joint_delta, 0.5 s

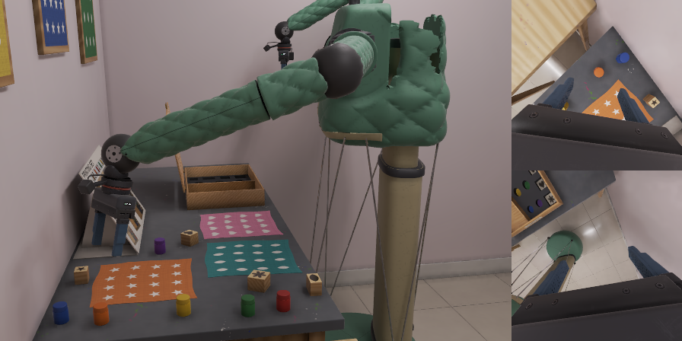R joints 35 136 -51 140 112 -60 11, 321 -584 456, 0 0 -100, 0 -100 0, 110. L joints 84 85 -105 84 -101 60 -126, 661 865 189, 17 19 -97, 76 -65 0, 81. Torso joints 815. Base. Camera 223 1929 635, 9 -97 -24, -100 -9 -1

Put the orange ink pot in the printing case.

R502502504499505496497500 L492501514501499505499500 T448 B500500500
